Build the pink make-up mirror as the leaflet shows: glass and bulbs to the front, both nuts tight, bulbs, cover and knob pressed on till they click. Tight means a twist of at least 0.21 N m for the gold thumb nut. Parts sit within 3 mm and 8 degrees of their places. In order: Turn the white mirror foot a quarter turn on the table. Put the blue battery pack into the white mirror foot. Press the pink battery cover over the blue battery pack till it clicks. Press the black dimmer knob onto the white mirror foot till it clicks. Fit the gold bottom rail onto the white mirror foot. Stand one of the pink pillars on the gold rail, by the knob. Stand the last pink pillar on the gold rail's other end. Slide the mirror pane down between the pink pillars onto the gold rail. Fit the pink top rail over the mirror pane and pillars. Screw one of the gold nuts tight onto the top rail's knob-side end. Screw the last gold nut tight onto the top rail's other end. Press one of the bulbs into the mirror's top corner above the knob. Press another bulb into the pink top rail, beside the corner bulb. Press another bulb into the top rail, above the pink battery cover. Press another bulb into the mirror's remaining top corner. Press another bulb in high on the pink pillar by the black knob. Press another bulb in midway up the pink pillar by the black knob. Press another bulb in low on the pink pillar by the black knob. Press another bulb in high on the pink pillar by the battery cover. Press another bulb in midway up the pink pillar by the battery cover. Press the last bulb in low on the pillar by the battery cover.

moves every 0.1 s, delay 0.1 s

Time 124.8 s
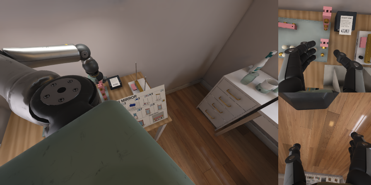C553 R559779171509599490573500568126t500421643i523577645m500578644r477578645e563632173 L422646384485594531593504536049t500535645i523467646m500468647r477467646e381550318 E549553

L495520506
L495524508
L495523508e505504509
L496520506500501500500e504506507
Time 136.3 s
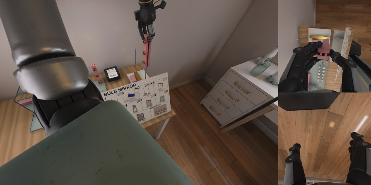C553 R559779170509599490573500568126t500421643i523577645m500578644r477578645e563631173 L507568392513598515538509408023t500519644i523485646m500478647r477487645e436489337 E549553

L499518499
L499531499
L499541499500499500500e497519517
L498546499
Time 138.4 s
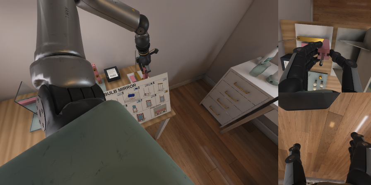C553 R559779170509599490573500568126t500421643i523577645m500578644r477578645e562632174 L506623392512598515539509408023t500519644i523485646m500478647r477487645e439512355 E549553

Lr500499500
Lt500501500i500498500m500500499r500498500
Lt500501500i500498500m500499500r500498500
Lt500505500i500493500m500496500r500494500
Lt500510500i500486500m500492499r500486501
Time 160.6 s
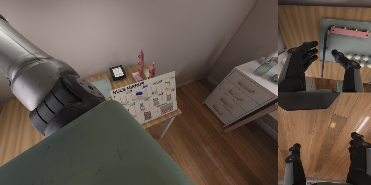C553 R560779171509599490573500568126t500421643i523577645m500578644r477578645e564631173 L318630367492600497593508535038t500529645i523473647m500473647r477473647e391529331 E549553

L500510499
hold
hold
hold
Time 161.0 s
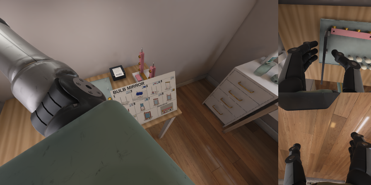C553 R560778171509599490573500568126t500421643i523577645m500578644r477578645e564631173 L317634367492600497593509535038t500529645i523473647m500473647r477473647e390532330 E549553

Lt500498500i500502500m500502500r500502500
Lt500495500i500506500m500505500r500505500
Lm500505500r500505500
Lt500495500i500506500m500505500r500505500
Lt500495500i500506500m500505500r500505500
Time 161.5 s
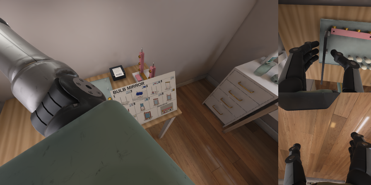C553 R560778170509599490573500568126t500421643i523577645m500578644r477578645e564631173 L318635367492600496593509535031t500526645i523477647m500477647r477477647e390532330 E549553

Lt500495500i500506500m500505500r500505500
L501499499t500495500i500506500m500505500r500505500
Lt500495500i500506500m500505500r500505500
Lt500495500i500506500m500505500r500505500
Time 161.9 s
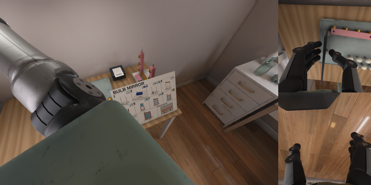C553 R560778170509599490573500568126t500421643i523577645m500578644r477578645e564631173 L318635367492600496593509535020t500520645i523484647m500482647r477482647e390532330 E549553

Lt500495500i500506500m500505500r500505500
Lt500495500i500506500m500505500r500505500
Lt500495500i500506500m500505500r500505500
Lt500495500i500505500m500505500r500505500
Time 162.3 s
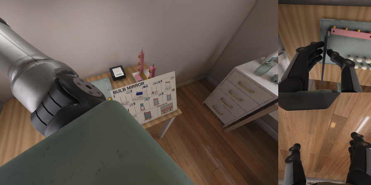C553 R560778170509599490573500568126t500421643i523577645m500578644r477578645e564631173 L318635367492600497593509535009t500515645i523491647m500488647r477488647e390532330 E549553

Lt500500499i500501499m500505500r500505500
Lt500498500i500503499m500501500r500501500
Lt500487494i500509496m500505497r500505497
Lt500476488i500514494m500510495r500510495
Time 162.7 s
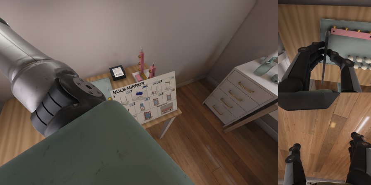C553 R560778171509599490573500568126t500421643i523577645m500578644r477578645e564631173 L318634367492600497593509535004t500514645i523493647m500492647r477492647e390532330 E549553

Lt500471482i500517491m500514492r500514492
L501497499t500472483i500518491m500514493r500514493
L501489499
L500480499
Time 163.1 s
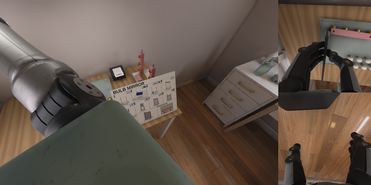C553 R560778170509599490573500568126t500421643i523577645m500578644r477578645e564631173 L318634367492600496593508535000t500511644i523494647m500493646r477493646e391532330 E549553

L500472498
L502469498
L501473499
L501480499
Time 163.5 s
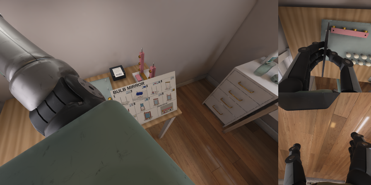C553 R560778170509599490573500568126t500421643i523577645m500578644r477578645e564631173 L317623367492600497593509535000t500511644i523494647m500493646r477493646e392526329 E549553

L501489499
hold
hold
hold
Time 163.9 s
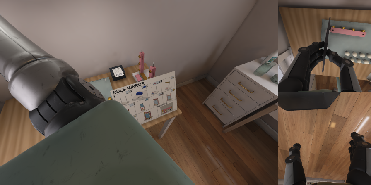C553 R560778170509599490573500568126t500421643i523577645m500578644r477578645e564631173 L318620367492600497593509535000t500511644i523494647m500493646r477493646e393523329 E549553

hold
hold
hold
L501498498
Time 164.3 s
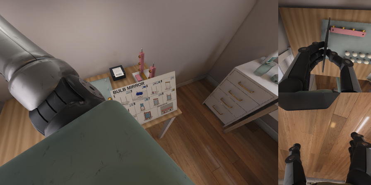C553 R560778170509599490573500568126t500421643i523577645m500578644r477578645e564631173 L318620367492600497593509535000t500511644i523494647m500493646r477493646e393523329 E549553

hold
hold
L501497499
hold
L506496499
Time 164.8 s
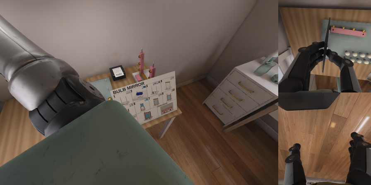C553 R560778170509599490573500568126t500421643i523577645m500578644r477578645e564631173 L318620367492600497593509535000t500511644i523494647m500493646r477493646e393523329 E549553

L516494498
L523492496
L527493493
L526495489
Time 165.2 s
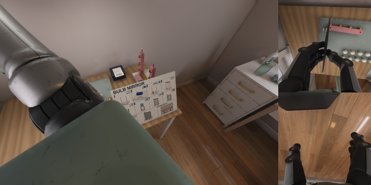C553 R560778170509599490573500568126t500421643i523577645m500578644r477578645e564631173 L324618365492600497593509535000t500511644i523494647m500493646r477493646e397517330 E549553

L523499484
L519502480499499499500
L516504478t500473484r500515492
L514505477
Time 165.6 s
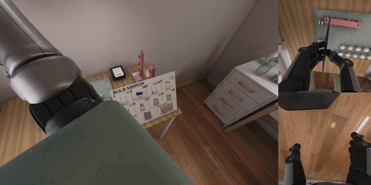C553 R560778170509599490573500568126t500421643i523577645m500578644r477578645e564631173 L333619358492600496593509536000t500511644i523494647m500493646r477493646e404508332 E549553

L514505477500499500500
L512506480499499500500
L509509487498500499500
L504510496496500499500
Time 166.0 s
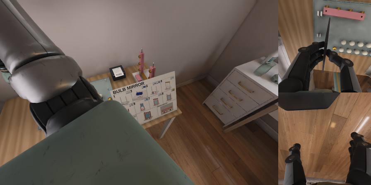C553 R560778171509599490573500568126t500421643i523577645m500578644r477578645e564631173 L339623349492600495593509537000t500511644i523494647m500493646r477493646e407505332 E549553

L499509504495499499500
L497507509495500498500
L496505511494500497500
L496503511493500497500
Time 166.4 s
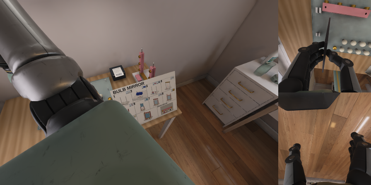C553 R560778170509599490573500568126t500421643i523577645m500578644r477578645e564631173 L338627352495599488593509536000t500511644i523494647m500493646r477493646e405510335 E549553

L496504512493500497500
L495505512493500497500
L495506512492500497500
L495506510493500498500
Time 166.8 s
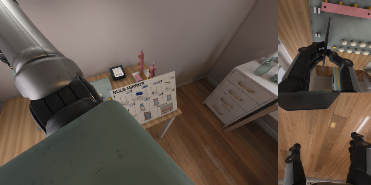C553 R560778170509599490573500568126t500421643i523577645m500578644r477578645e564631173 L336629357499597477593509535000t500511644i523494647m500493646r477493646e402519338 E549553

L496505509494500498500
L497504507495500498500
L498504506495500498500
L499503504
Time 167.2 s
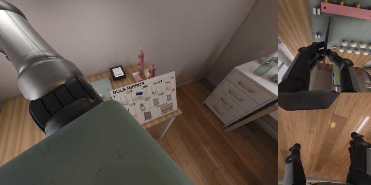C553 R560778170509599490573500568126t500421643i523577645m500578644r477578645e564631173 L334632361502595468593509534000t500511644i523494647m500493646r477493646e399529339 E549553

L500501502
hold
L501500500499500500500
hold
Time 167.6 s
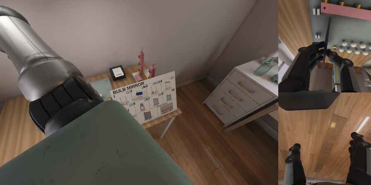C553 R560779171509599490573500568126t500421643i523577645m500578644r477578645e563631173 L334633363503594466594509534000t500511644i523494647m500493646r477493646e398533340 E549553

hold
L501500499t500486493i500509496m500507497r500508496
L501499499t500501500i500501500m500501500r500501500
L501498499i500499500m500499500r500499500
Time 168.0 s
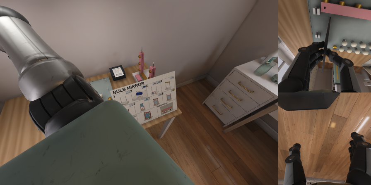C553 R560778171509599490573500568126t500421643i523577645m500578644r477578645e564631173 L334632363503594466593510534001t500511644i523494647m500493646r477492646e398534340 E549553

hold
Lt500500499i500499500m500499500
L501499498502500500500i500499500m500499500r500499500
L503500493507501502500t500504500i500495500m500495500r500495500
L505501488512501504500t500506501i500492500m500494500r500493500
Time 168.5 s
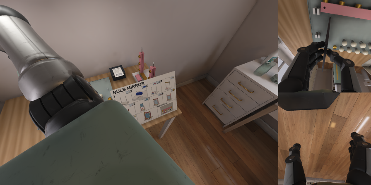C553 R560778170509599490573500568126t500421643i523577645m500578644r477578645e564631173 L334632362503594467594509534005t500513644i523492647m500491646r477490647e398533339 E549553

L507501485515501505500r500495500
L507501487514501504500t500503500m500497500
L504500492509501502500t500500501i500498499m500498500
Lt500499500
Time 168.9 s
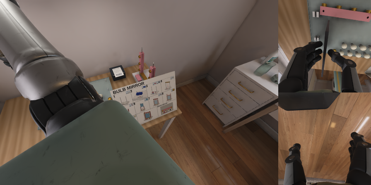C553 R560779171509599490573500568126t500421643i523577645m500578644r477578645e564631173 L336634358497599486594508534015t500518645i523485647m500485646r477484647e401519337 E549553

hold
hold
hold
hold
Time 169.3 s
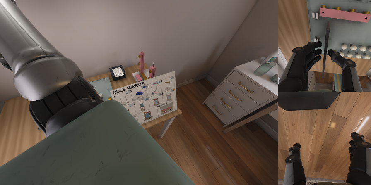C553 R560778170509599490573500568126t500421643i523577645m500578644r477578645e564631173 L337634357497599488594507534016t500518645i523484646m500484646r477484647e402518337 E549553

hold
L501499498500500501500t500497500i500502500m500503500r500503500
L501500497499501501500t500495500i500504500m500505500r500505500
Lt500495500r500505500
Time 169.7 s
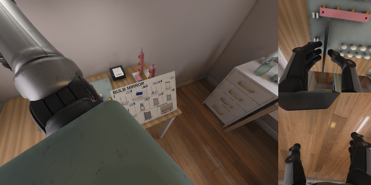C553 R560778171509599490573500568126t500421643i523577645m500578644r477578645e564631173 L337634357496599488594508534015t500517645i523484646m500485646r477485647e402518337 E549553

Lt500495500i500504500m500505500r500505500
Lt500495500i500504500m500505500r500505500
Lt500495500i500504500m500505500r500505500
Lt500500499i500504501m500501500r500501500
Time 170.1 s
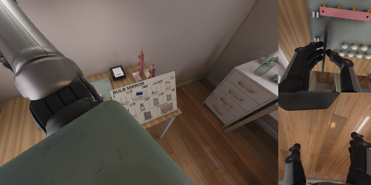C553 R560778170509599490573500568126t500421643i523577645m500578644r477578645e564631173 L337634357496599487594508533004t500512645i523489646m500490647r477490647e402518337 E549553

Lt500500499i500504500
Lt500497499i500500499m500502499r500503499
Lt500486494i500504497m500508497r500508497
Lt500475487i500510495m500513494r500513494
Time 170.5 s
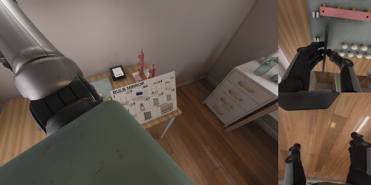C553 R560778171509599490573500568126t500421643i523577645m500578644r477578645e564631173 L337634357496599487594508533002t500511645i523491646m500492647r477492647e402518337 E549553

Lt500470482i500515493m500517492r500517492
hold
Lt500472483r500517492
L500497499
L500489499
L500480499
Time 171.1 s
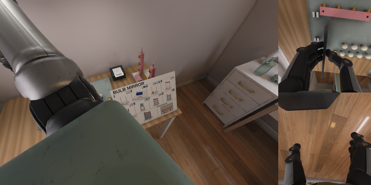C553 R560778170509599490573500568126t500421643i523577645m500578644r477578645e564631173 L337634356496599487594508533000t500510645i523492646m500492647r477492647e402518337 E549553

L501473499
L502471499e505482494
L501473499e504485494
L500480499e503490496
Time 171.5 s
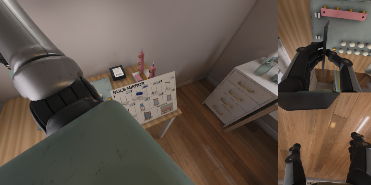C553 R560779170509599490573500568126t500421643i523577645m500578644r477578645e563632173 L337623357495599488594508533000t500510645i523492646m500492647r477492647e405510335 E549553

L500489499e502495498
Le500498499
hold
hold
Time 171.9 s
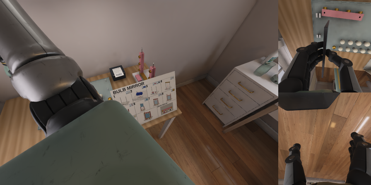C553 R560779170509599490573500568126t500421643i523577645m500578644r477578645e563632173 L337620357496599488594508533000t500510645i523492646m500492647r477492647e405509334 E549553

L501497507500492500500
L502496516500484500500
L504495525500476500500
L505494531500469500500
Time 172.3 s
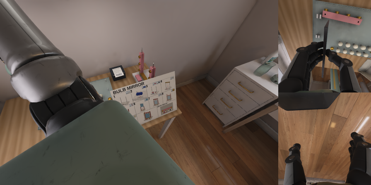C553 R560779171509599490573500568126t500421643i523577645m500578644r477578645e563632174 L337619360497599487589508544000t500510645i523492646m500492647r477492647e404510334 E549553

L507493534500464500500
L509492534500463500500
L512492533500462500500
L515491531500462500500
